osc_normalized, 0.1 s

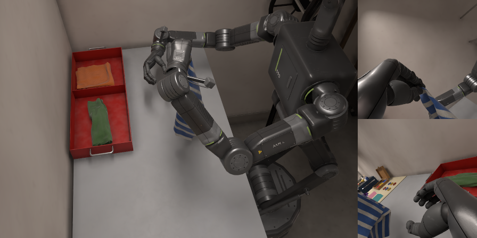R 507 -223 187, -33 89 -31, 93 37 9, 39, tips 15 20 124, 21 75 125, 4 74 125, -13 75 122, -27 77 109. L 428 -41 468, -19 -70 -69, 18 67 -72, 0, tips 16 -51 123, 23 -56 127, 5 -40 120, -12 -47 121, -28 -49 109. Base. Camera 585 825 1234, -9 -61 -79, -99 15 0

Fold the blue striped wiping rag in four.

[-0.006, 0.003, 0.002, 0.000, -0.003, 0.035, 0.17, 0.000, 0.000, 0.000, 0.000, 0.000, 0.000, 0.000, 0.000, 0.000, 0.000, 0.000, 0.000, 0.000, 0.000, 0.000, -0.027, -0.021, -0.002, -0.004, 0.002, -0.075, 1.00, 0.000, 0.000, 0.000, 0.000, 0.000, 0.000, 0.000, 0.000, 0.000, 0.000, 0.000, 0.000, 0.000, 0.000, 0.000, 0.000, 0.000, 0.000]
